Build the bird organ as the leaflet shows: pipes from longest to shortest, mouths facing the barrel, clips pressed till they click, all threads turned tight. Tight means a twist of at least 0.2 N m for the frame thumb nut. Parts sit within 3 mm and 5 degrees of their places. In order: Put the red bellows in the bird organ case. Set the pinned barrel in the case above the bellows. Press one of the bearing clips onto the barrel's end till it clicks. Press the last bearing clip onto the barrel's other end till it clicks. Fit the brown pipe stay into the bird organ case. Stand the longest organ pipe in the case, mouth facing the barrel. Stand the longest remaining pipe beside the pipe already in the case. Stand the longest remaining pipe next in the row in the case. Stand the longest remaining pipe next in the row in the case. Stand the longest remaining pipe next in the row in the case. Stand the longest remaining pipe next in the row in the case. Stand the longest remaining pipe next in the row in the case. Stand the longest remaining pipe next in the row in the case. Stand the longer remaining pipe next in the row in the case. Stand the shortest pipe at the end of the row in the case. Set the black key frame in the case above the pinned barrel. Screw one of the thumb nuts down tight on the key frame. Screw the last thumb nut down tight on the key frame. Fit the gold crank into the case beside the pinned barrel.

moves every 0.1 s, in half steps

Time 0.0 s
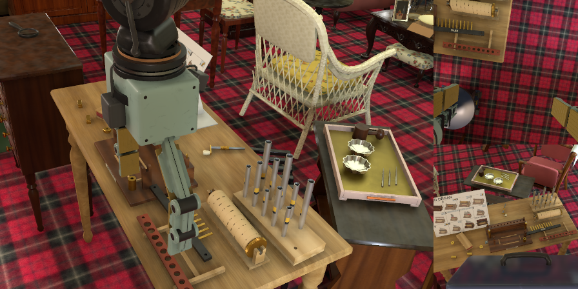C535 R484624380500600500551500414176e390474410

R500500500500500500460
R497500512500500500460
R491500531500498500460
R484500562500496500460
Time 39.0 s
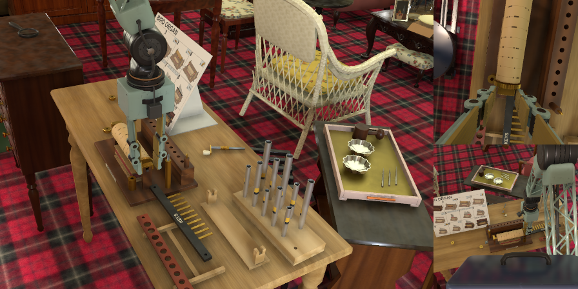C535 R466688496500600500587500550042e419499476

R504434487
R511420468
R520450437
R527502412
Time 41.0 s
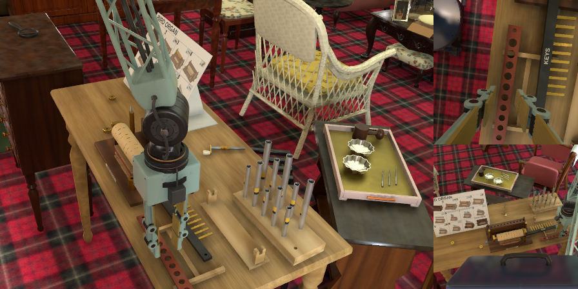C535 R484703437500600500587500550042e438509436

R500528500
R500532500
R500528500
R500518500500500500481
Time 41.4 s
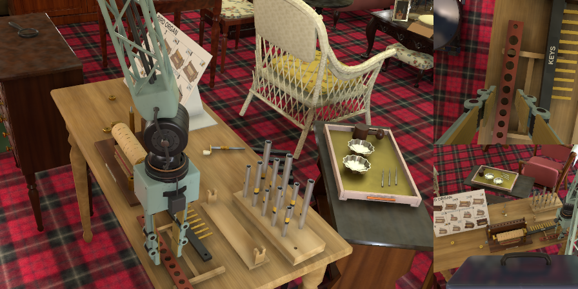C535 R484709437500600500587500550042e441514436

R500510500
hold
R500504500
hold
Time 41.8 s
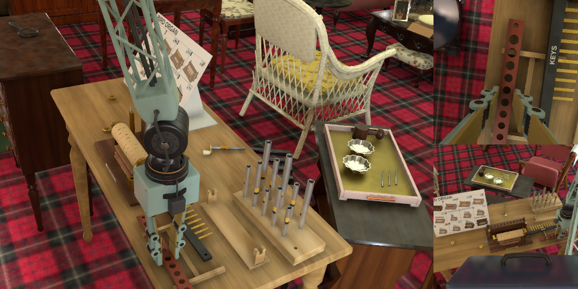C535 R484710437500600500587500550029e442515436

hold
R499480502
R499458510
R496432536
R493422562
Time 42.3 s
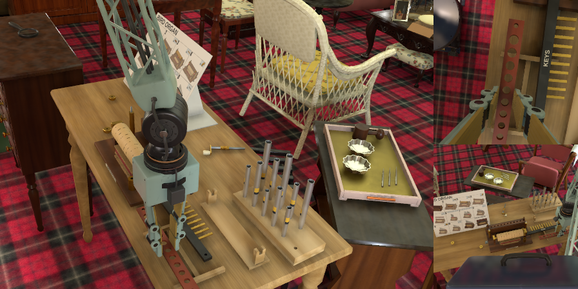C535 R484702440501600500587499550029e437509438

R493414577
R493414583
R492420587
R491426591
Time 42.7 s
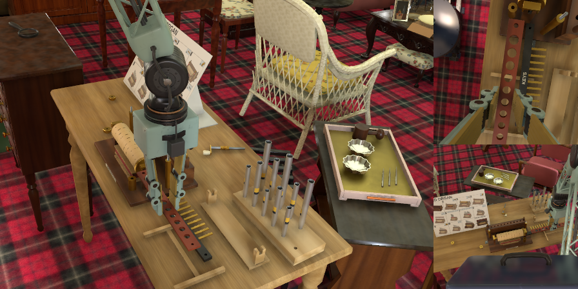C535 R482685457501600499587500550029e424497450

R490438599
R490454607
R489474613
R489486618
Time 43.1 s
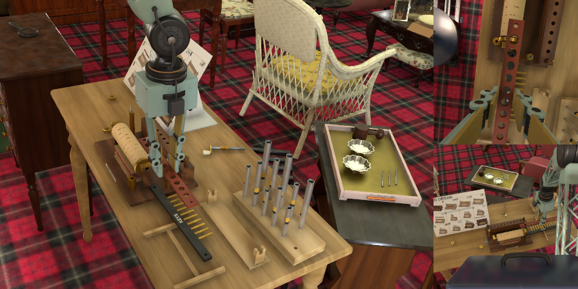C535 R480674478501600498587500550029e416492462

R489496620
R489504620
R489510620
R489516620
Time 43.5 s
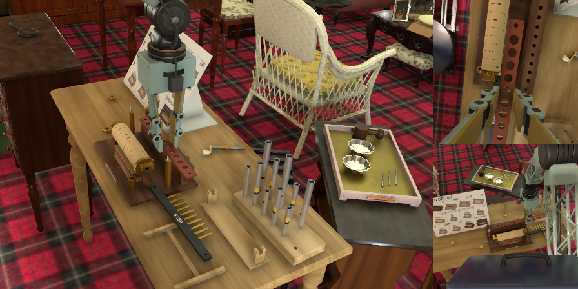C535 R477674503500600498587501550029e414494476

R489522618
R488526615
R488530607
R492530595
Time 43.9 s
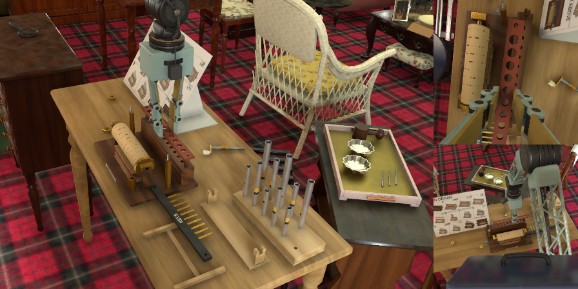C535 R475679526500600498587501550029e413501491

R494524571
R496514545
R498506520
hold
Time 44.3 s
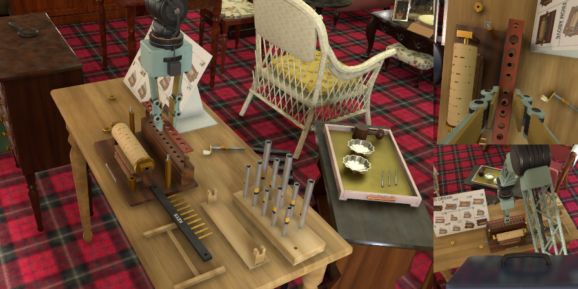C535 R474682537500600499587500550029e413504498

hold
hold
hold
R501504498
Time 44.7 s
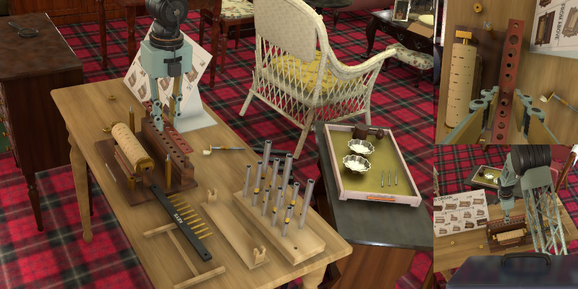C535 R474682537500600500587500550029e414504498

R501508498
R501512498
R500512500
R500512500
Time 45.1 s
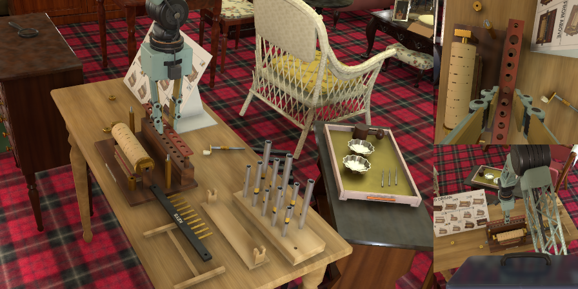C535 R474684537500600500587500550029e415505498

R500510500
R500510500
R500510500
R500510500
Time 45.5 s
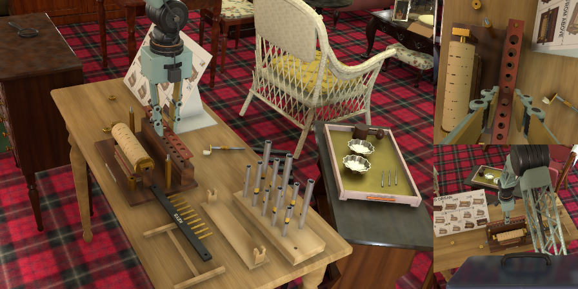C535 R474687537500600500587500550029e416507499

R500510500
R500508500
R500508500
R500500500
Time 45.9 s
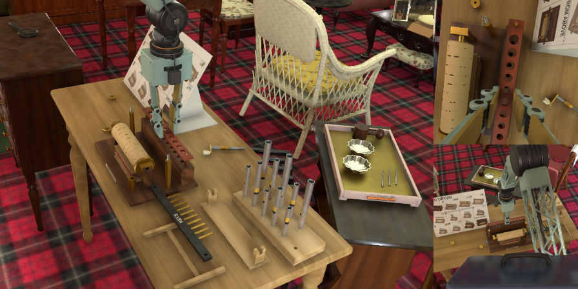C535 R474688537500600500587500550029e416508499

hold
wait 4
R500500500500500500513
hold
hold
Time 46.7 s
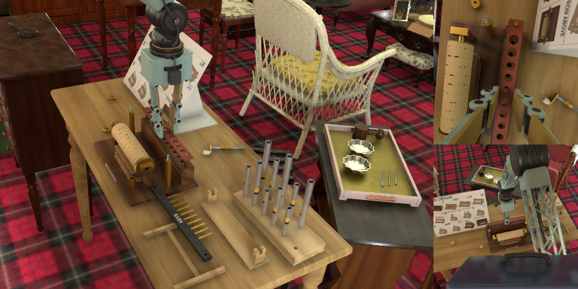C535 R474688537500600500587500550035e416507499

hold
R500498500
R500482500
R503462497500500500486
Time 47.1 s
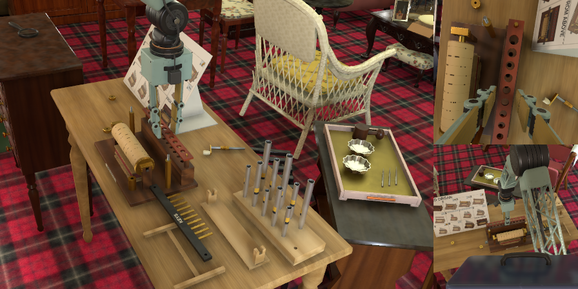C535 R474687537500600500587500550042e416507499

R523444484
R549438468
R572450452
R583462443
